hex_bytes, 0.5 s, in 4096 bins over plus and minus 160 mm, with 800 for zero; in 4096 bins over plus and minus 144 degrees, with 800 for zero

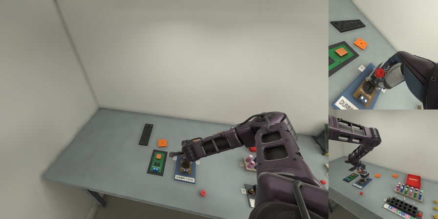R 100 649 393, -1 100 0, 8 0 100, 18, tips 13 18 104, 12 61 106, 6 37 60, -8 35 52, -18 33 46. Base. Camera 758, 0 66 75, 100 0 0

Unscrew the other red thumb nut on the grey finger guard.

8077ED80D8047FBB7ADCF80082F8018027A97F48008008008007F382480C7F0822800800800
